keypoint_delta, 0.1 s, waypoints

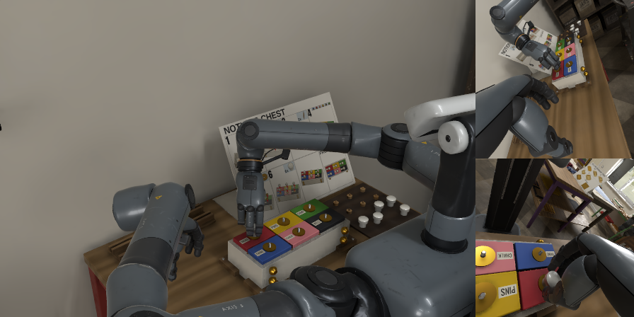R 41 817 1080, 0 100 0, -6 0 -100, 24, tips 17 24 123, 25 66 125, 6 64 125, -13 40 66. L -112 727 845, 0 100 1, -43 0 -90, 66, tips 17 -6 124, 27 -88 125, 6 -88 125, -13 -40 67. Base. Camera 936, 0 50 87, 100 0 0

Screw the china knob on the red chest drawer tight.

R500501501499500482501499516t501507499i500497500m500499499r500500498 L499500500499500495503500503t500500500i501499500r500500500 B500500501
